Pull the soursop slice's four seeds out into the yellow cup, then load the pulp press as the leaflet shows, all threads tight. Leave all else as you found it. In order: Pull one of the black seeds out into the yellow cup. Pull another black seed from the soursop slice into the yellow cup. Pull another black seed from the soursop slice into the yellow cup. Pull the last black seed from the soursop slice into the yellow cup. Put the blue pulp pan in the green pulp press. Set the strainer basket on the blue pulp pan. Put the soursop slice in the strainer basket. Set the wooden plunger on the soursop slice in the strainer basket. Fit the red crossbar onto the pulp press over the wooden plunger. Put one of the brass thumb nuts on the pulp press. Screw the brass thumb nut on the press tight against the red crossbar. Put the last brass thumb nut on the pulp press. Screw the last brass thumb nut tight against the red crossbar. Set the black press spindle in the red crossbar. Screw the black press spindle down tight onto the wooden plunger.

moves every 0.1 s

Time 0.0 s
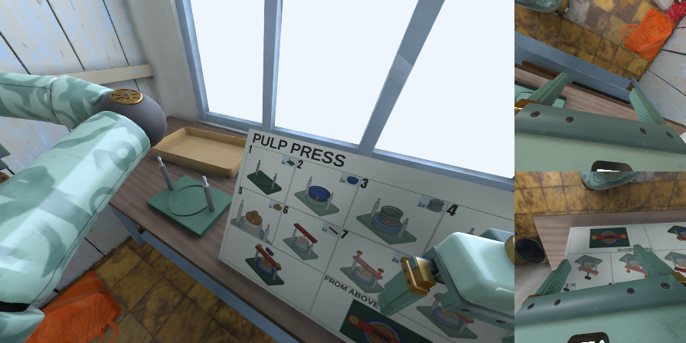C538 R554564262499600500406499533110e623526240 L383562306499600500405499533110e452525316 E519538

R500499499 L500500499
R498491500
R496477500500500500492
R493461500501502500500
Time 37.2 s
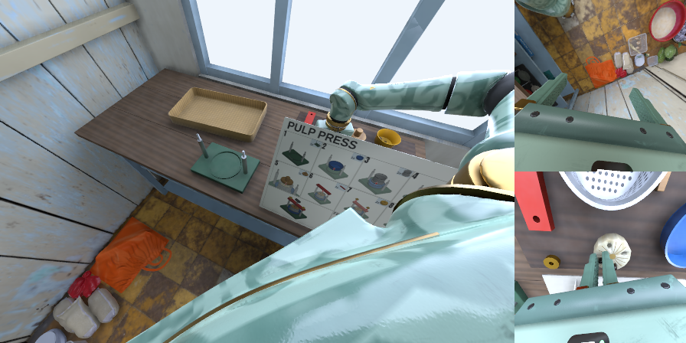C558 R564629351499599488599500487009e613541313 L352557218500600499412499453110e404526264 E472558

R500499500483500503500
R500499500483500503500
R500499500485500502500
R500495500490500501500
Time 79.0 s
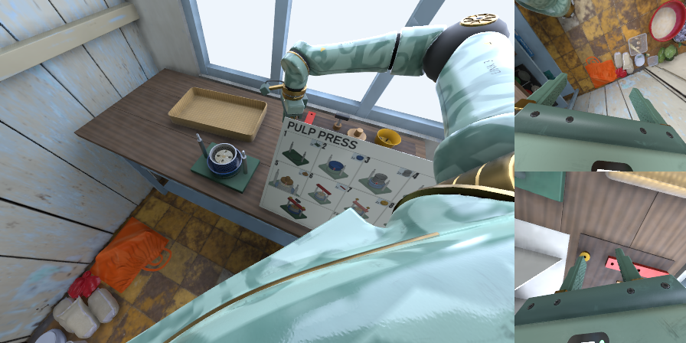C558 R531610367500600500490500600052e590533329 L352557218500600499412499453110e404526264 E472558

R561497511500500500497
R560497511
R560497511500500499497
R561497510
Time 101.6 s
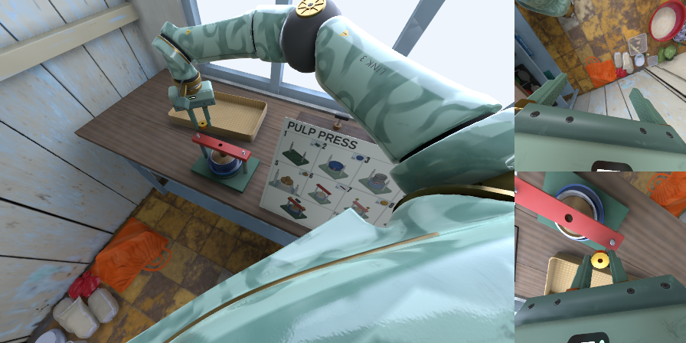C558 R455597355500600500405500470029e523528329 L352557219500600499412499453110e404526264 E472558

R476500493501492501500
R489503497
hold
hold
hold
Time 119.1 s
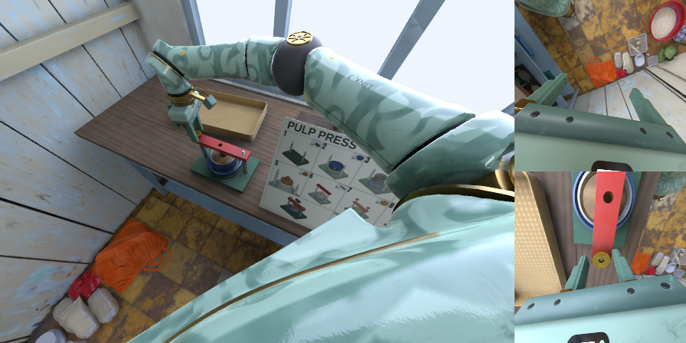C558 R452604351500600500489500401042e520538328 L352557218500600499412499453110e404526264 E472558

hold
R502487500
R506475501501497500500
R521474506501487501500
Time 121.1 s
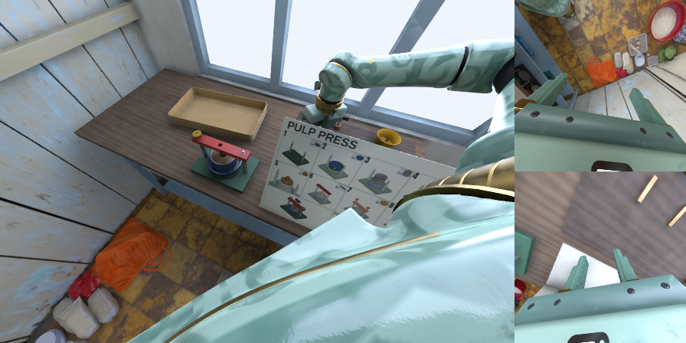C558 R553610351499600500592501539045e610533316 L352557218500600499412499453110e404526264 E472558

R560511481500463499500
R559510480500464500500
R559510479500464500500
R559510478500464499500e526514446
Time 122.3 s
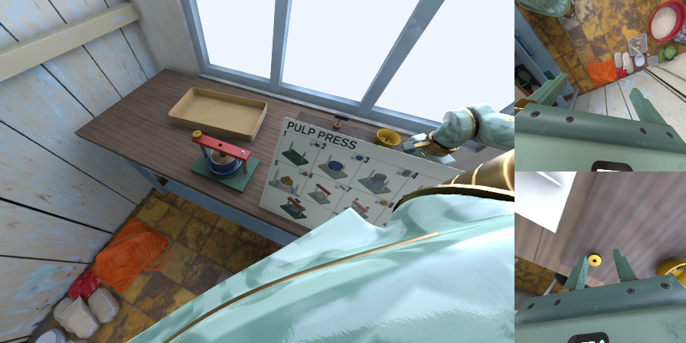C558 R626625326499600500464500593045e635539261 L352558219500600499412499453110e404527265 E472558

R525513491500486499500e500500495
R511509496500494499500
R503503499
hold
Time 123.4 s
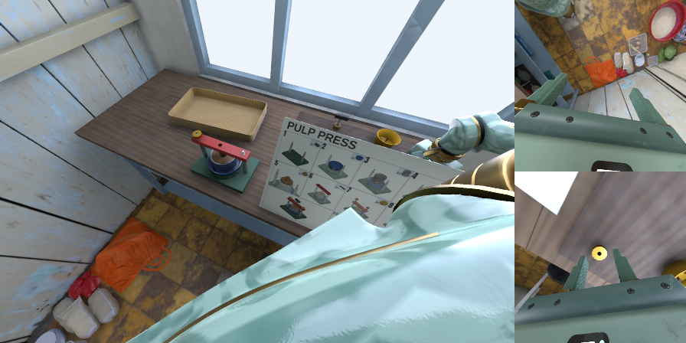C558 R630628324500600500456500590045e635538260 L352557219500600499412499453110e404526264 E472558

R502509500
R503518499
R503520500
R501516500
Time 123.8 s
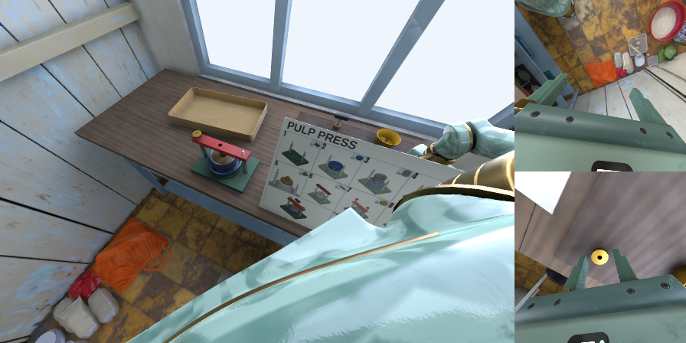C558 R631634324500600500456500590045e634540262 L352557219500600499412499453110e404526264 E472558

R500508500
hold
R500500499
R500500499500500500460
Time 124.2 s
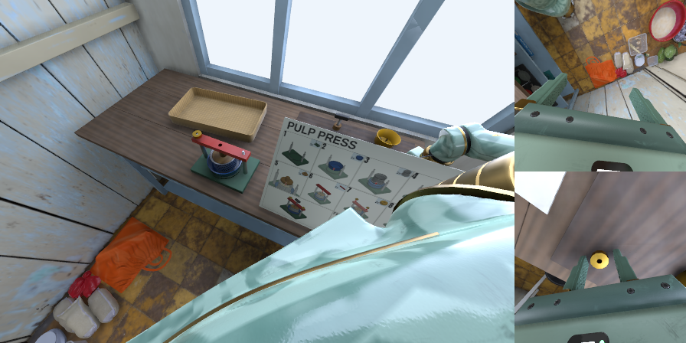C558 R631636324500600500456500590045e634541263 L352557219500600499412499453110e404526265 E472558

R500500499500500500460
R500499500500500500464
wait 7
R501500499
hold
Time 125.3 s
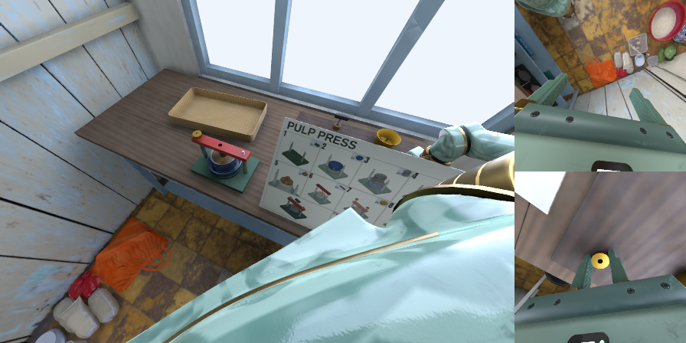C558 R631636324500600500456500590029e634541263 L352557219500600499412499453110e404526264 E472558

hold
hold
R499486500e500499494
R496471501500499500500e501491488
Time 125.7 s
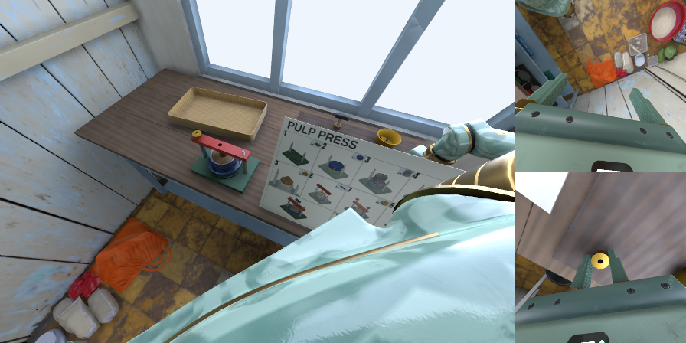C558 R631631324500600500456500590029e634540261 L353557218499600499412499453110e404525264 E472558

R488458504500494500500e501486492
R478451508500488500500e501481497
R466455512499484500500e500485507
R456462516499482500500
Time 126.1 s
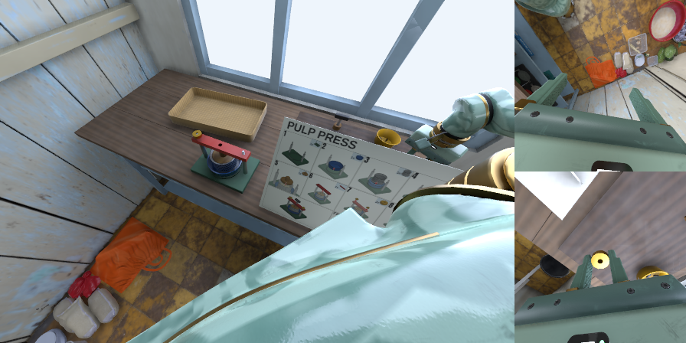C558 R620614328500600500441500581029e635534260 L352557218500600499412499453110e404526265 E472558

R449471519500482500500
R446477519500482500500
R444483520500482501500e495501538
R443486521500482501500e492506542
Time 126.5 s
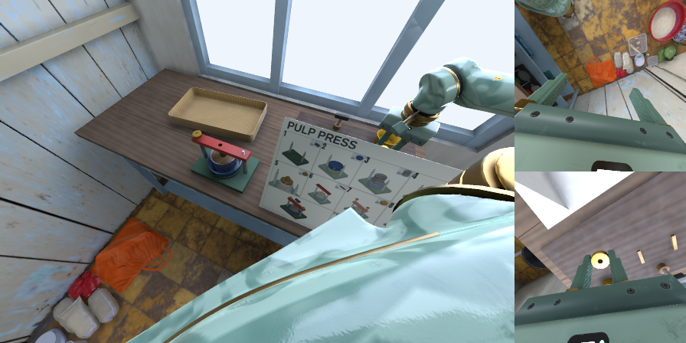C558 R597605337500600500422500563029e633532273 L352557219500600499412499453110e404526265 E472558

R443487521500482500500
R443488520500482500500
R442488520500482501500
R443488520500482501500
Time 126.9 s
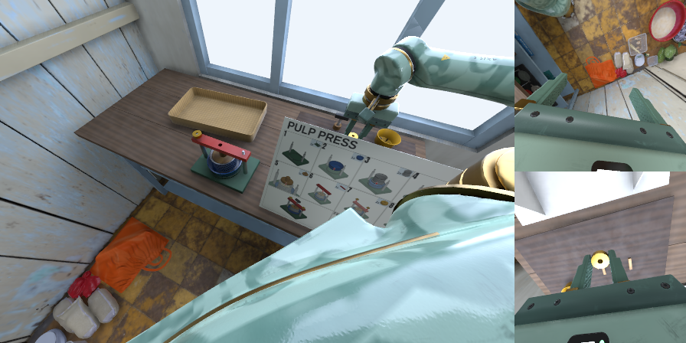C558 R572599345500600500408500540029e627534293 L352557218500600499412499453110e404526264 E472558

R443488519500482501500
R443488519500482500500
R442487518500482500500
R441487517500482501500e458497542
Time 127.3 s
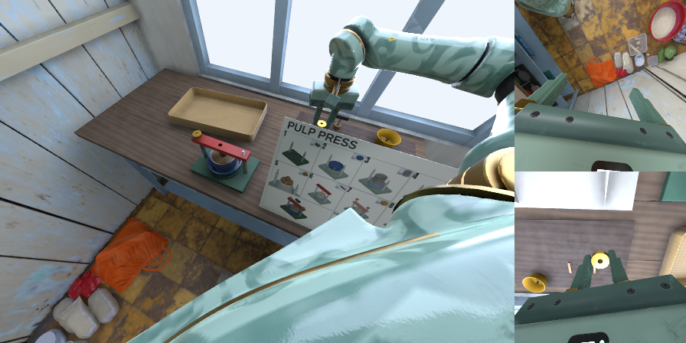C558 R548594353500600499401501515029e613536313 L352557218500600499412499453110e404526264 E472558

R441488514500482501500
R441488512501482501500
R440490509501482501500
R439490506500482501500
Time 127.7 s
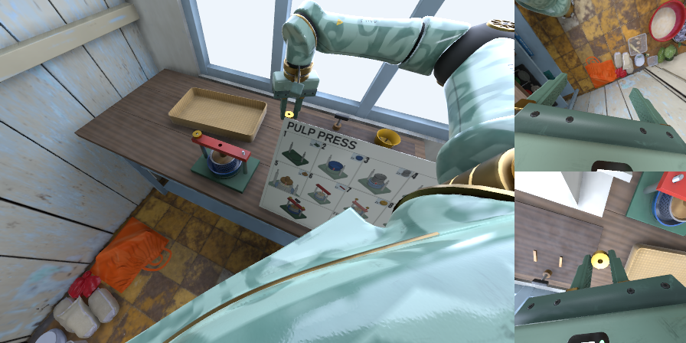C558 R522590358500600500401500488029e593534328 L352558219500600499412499453110e404526264 E472558

R440491499500482500500
R441493491500482500500
R448497476501482501500
R456502464501483501500
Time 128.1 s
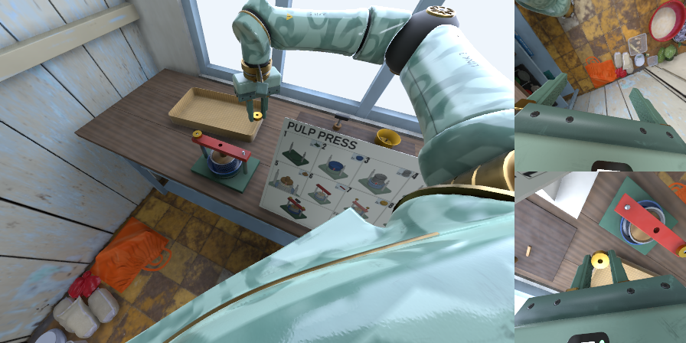C558 R499588351501600500407501463029e572532335 L352558219500600499412499453110e404526264 E472558

R466510457500483501500
R473518458499484501500
R483523470499490501500
R492521485
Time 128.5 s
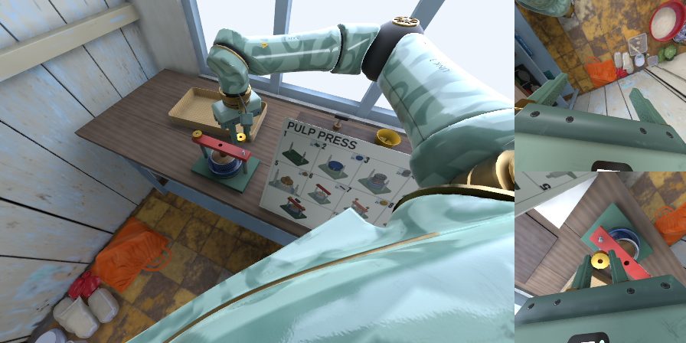C558 R489596337500600500415500447029e562536337 L352558219500600499412499453110e404526265 E472558

R498513494
R500505498500500500500
hold
hold
hold
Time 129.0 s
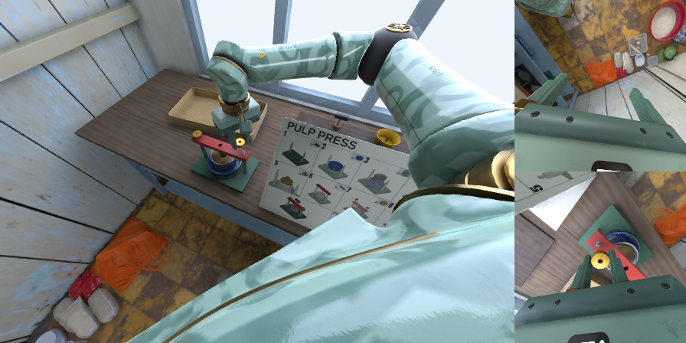C558 R488598336500600500415500447029e561538337 L352558219500600499412499453110e404526264 E472558

Re499490501
Re498478501
R500499499e496472500
Re494469498
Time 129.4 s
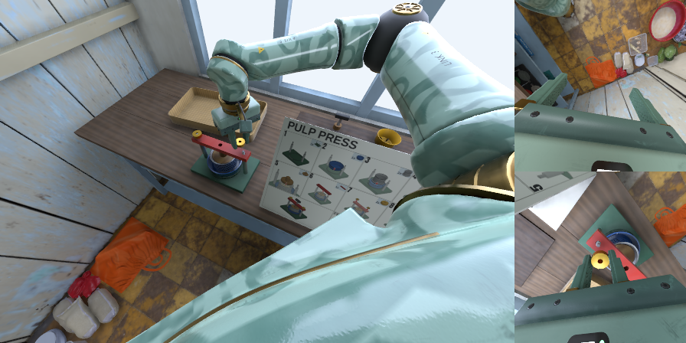C558 R488598336500600500415500447029e561530337 L353557218500600499412499453110e404526264 E472558

Re493469497
R500499499e490469496
Re494479497
hold
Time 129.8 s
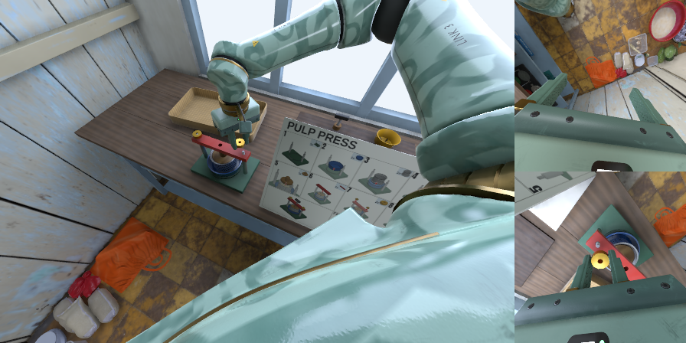C558 R488598336500600500415500447029e557519336 L352558219500600499412499453110e404526264 E472558

hold
R505503493
R508506488
R507508490
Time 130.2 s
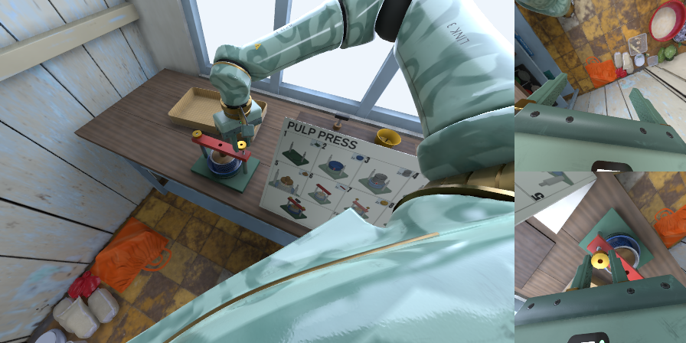C558 R490599334500600500415500447029e559519336 L352557218500600499412499453110e404526264 E472558

R503508496
R501506499
R500502500
hold
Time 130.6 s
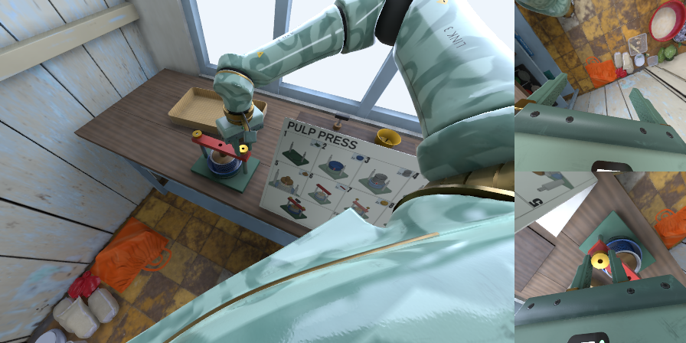C558 R491602333500600500415500447029e559521336 L352557218500600499412499453110e404526264 E472558

hold
R500501499
R500503499500504500500
R500503499500524500500
R500501500500547499500
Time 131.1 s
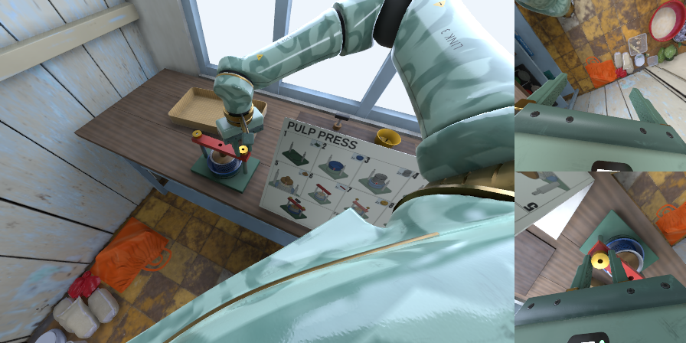C558 R491603333500600500409500459029e559522336 L352557218500600499412499453110e404526264 E472558

R500499500500559499500
R501499499500562500500
R501499500500562499500e503506501
R501499500500562499500
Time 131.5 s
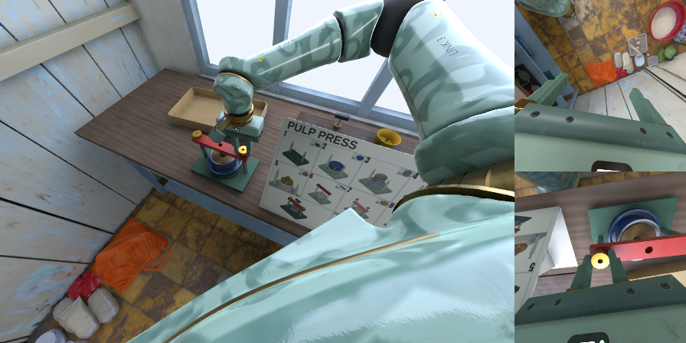C558 R491603333500600500410500543029e560525336 L353557218500600499412499453110e404526264 E472558

R501499500501562499500
R501499500501563499500
R501498500500563499500
R501498500500562499500
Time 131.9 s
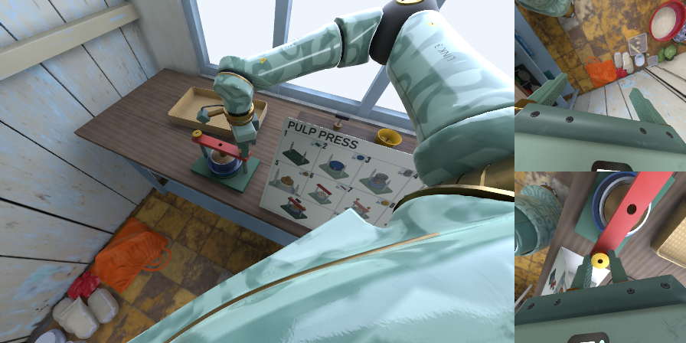C558 R491603333500600500479500598029e561529337 L353557218500600499412499453110e404526264 E472558

R501498500500562499500
R501498500500562499500
R502498500500562499500
R502498500500562499500
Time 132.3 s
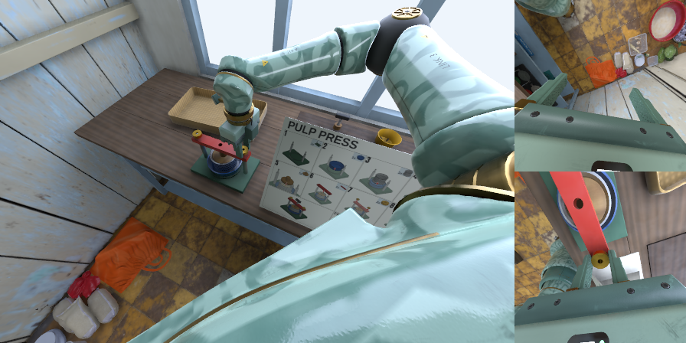C558 R491603333500600500563501578029e563534337 L353557218500600499412499453110e404526264 E472558

R502498500500562499500
R502498500500558499500
R502498500500537499500
R502498500500515499500
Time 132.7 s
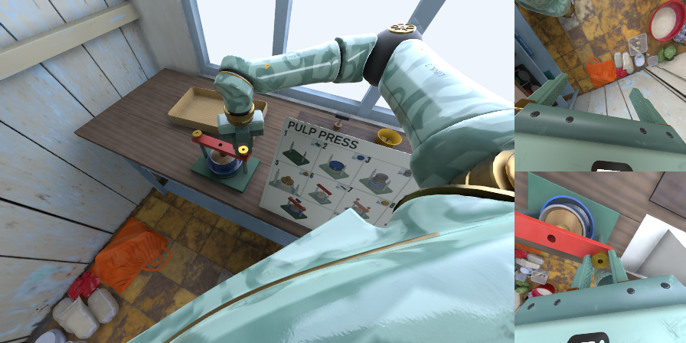C558 R491603332499600499599501513029e564538337 L353557218500600499412499453110e404526264 E472558

hold
hold
R502498500500499499511
hold
hold
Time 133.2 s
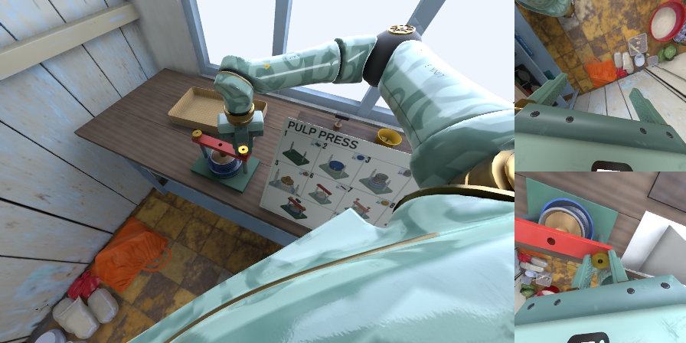C558 R491603333499600499599501511029e564539337 L353557218500600499412499453110e404526264 E472558

hold
hold
hold
R499500501
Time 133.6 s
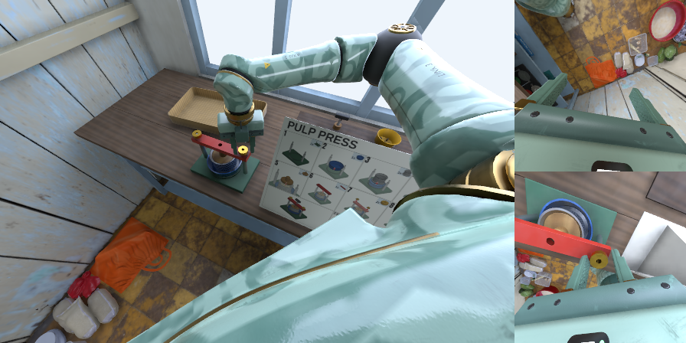C558 R491603333500600499599500511040e563538337 L353557218500600499412499453110e404526264 E472558

R497499507
R494498513
R490498512
R489499507
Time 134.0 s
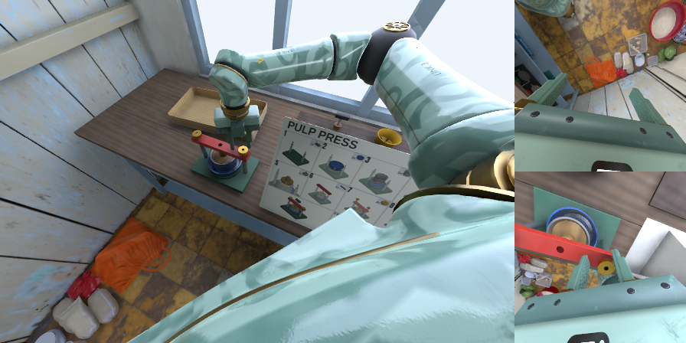C558 R488602337500600499599500511040e561538337 L353557218500600499412499453110e404526264 E472558

R496500499
R504500491
R507500478
R505499468
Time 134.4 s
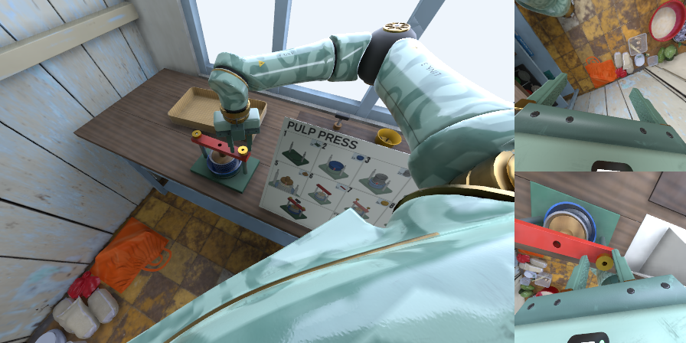C558 R489602332500600500599500511040e561538337 L352557218500600499412499453110e403526264 E472558

R498499472
R492499482
R484499491
R478500496
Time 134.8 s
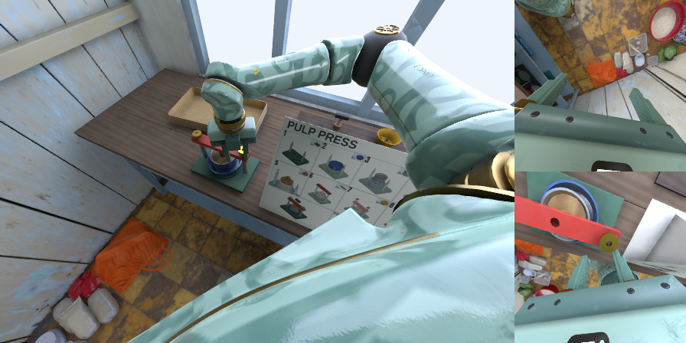C558 R485602326501600499599499511040e558539337 L353557218500600499412499453110e404526264 E472558

R480500502
R486500508
R492500519
R496500529
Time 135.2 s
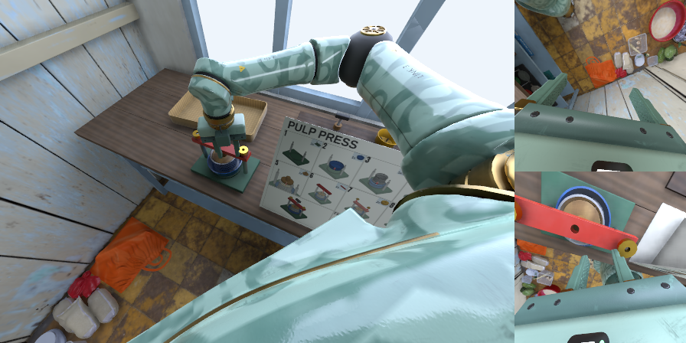C558 R480603331500600499599500511040e552539337 L353557218500600499412499453110e404526265 E472558

R502500527
R508500517
R517500508
R522500503
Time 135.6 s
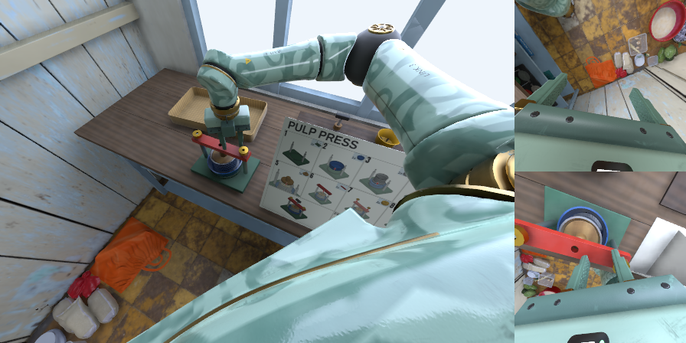C558 R483603338500600500599500511039e555538337 L353557218500600499412499453110e404526264 E472558

R521500497
R516500490
R510500477
R505499468
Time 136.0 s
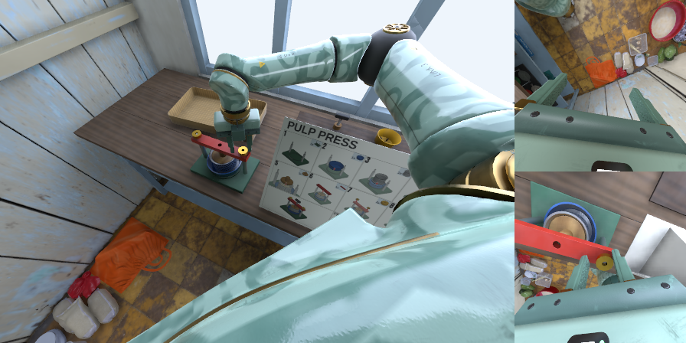C558 R489603332500600500599500511040e561538337 L352557218500600499412499453110e403526264 E472558

R499499472
R492499482
R484499490
R478500495
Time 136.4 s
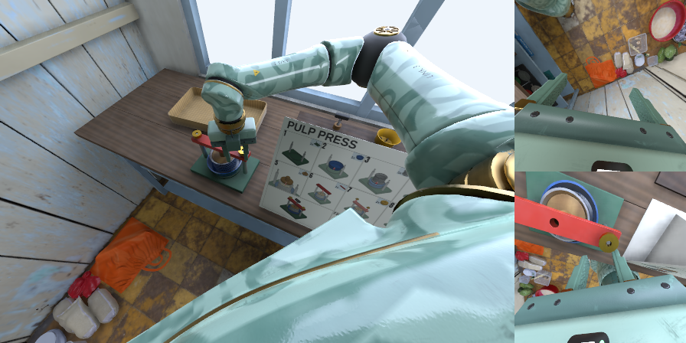C558 R485603326501600499599499511040e558539337 L353557218500600499412499453110e404526265 E472558

R480500502
R486500508
R492499520
R496500529
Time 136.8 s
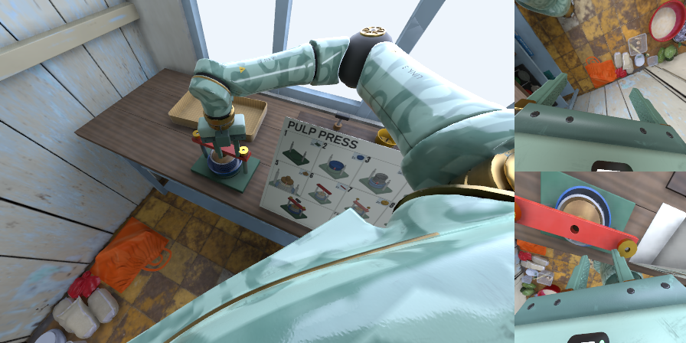C558 R480603331500600499599500511040e552539337 L353557218500600499412499453110e404526265 E472558

R502500527
R508500517
R517500508
R522500503
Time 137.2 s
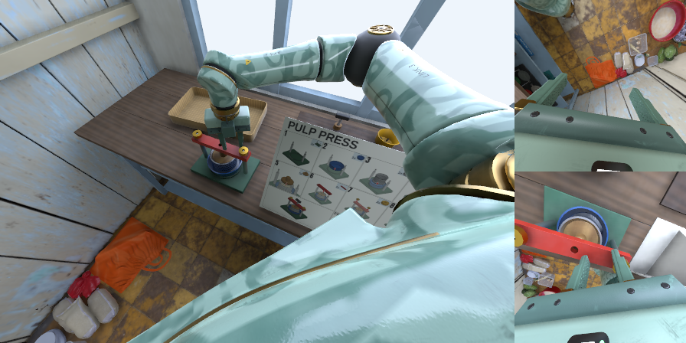C558 R483603338500600500599500511039e555539337 L353557218500600499412499453110e404526264 E472558

R521500497
R516500490
R510499477
R505499468
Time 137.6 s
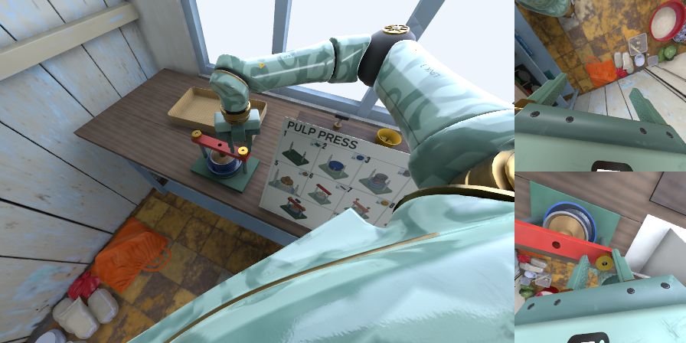C558 R489603332500600500599500511040e561539337 L352557218500600499412499453110e403526264 E472558

R499499472e497499500
R496499482
R500499494
R506500503
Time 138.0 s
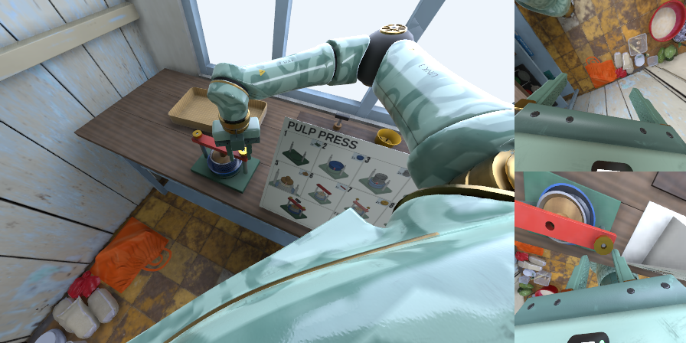C558 R489603327500600500599500511040e561538337 L353557218500600499412499453110e404526264 E472558

R507500512
R504500517
R501500512
hold
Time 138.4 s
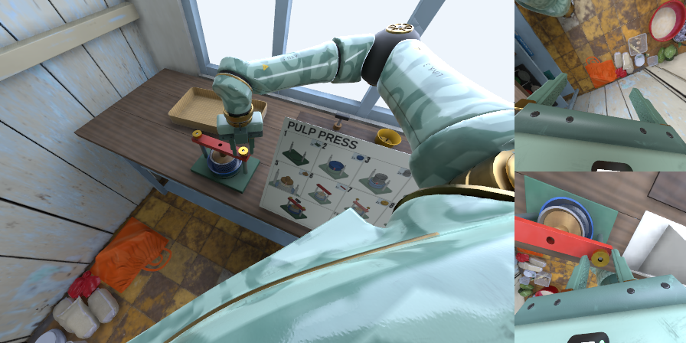C558 R490603332500600499599500511040e563538337 L353557218500600499412499453110e404526264 E472558

R501499500
hold
R500499500500496500500
R500500499500475500500
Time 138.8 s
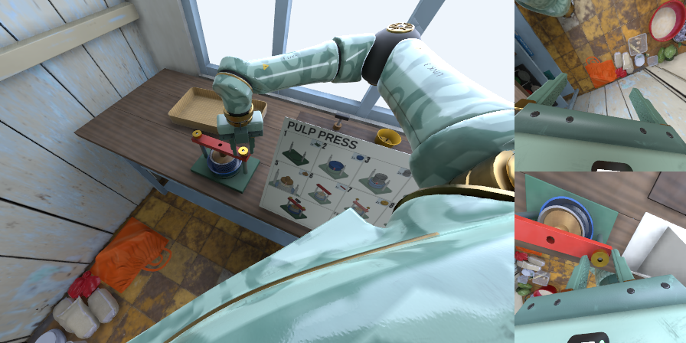C558 R490603332500600499599500517040e563538337 L353557218500600499412499453110e404526264 E472558

R500500499500453500500
R500500499500441501500
R500499500499438501500
R500499499499438500500
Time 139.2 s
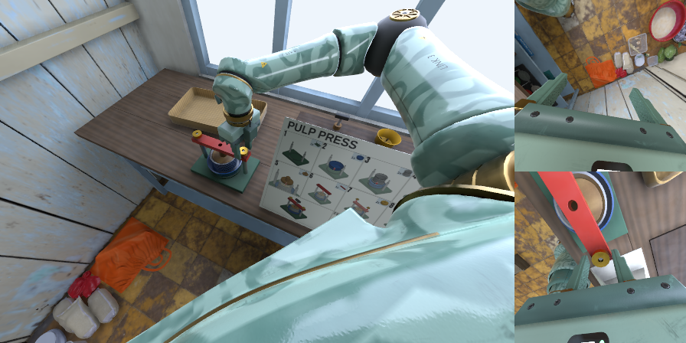C558 R490603332501600499553500585040e562534337 L353557218500600499412499453110e404526264 E472558

R500499499500438500500
R500500499500438501500
R501499500499446501460
R501499500499488500500
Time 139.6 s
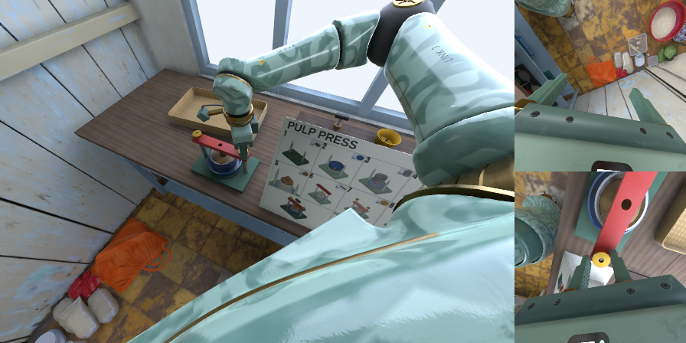C558 R491603333501600500478500597029e561529337 L353557218500600499412499453110e404526264 E472558

R500499500500533500500
R500500498500556500500
R500500498500561499500
R500500499500562499500
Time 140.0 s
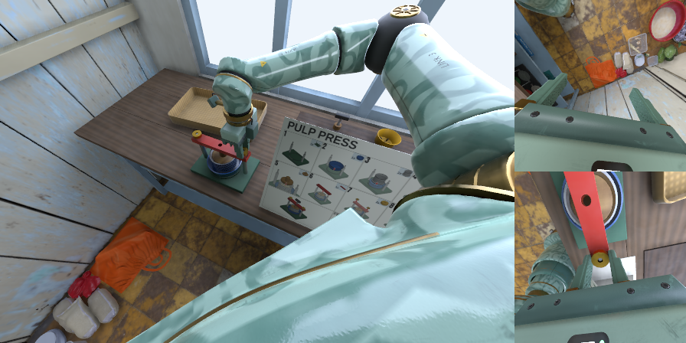C558 R490603332500600499552500586029e561533337 L352557218500600499412499453110e404526264 E472558

R500499499501562499500
R500499499501562499500
R500500499501562499500
R500500499501562499500
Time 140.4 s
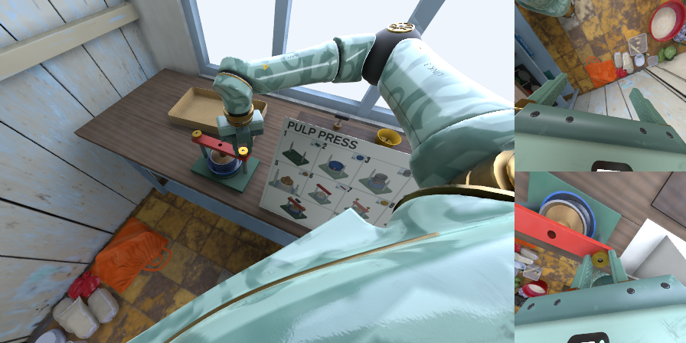C558 R490604332500600499599500514029e563538337 L352557218500600499412499453110e404526264 E472558

R500500499500562499500
R500500499500562499500
R500500499500562499500e500510499
R500500499500562499500
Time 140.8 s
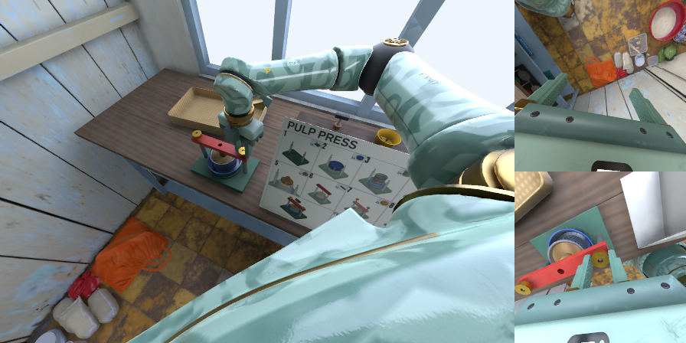C558 R490604332499600500574500432029e564543336 L352557218500600499412499453110e404526264 E472558

R500500499500558499500
R500500499500538499500
R501500500500516500500
hold
